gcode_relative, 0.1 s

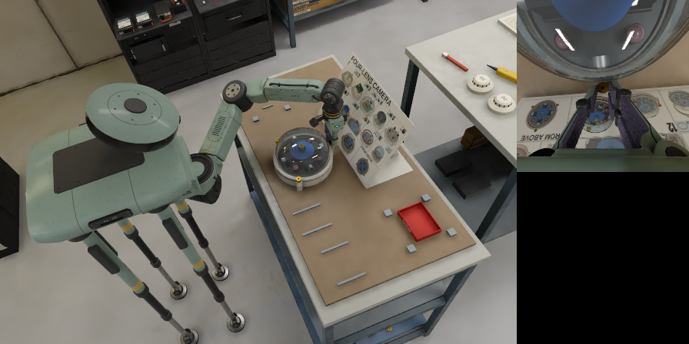R 743 33 88, 0 0 -100, 8 100 0, 18. Base. Camera 304 -905 1312, 9 60 -80, 94 -32 -14

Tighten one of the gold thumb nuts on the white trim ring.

G91 G1 X-0.6 Y-1.0 Z0.0 A0.0 B0.0 C-6.8 S9.8
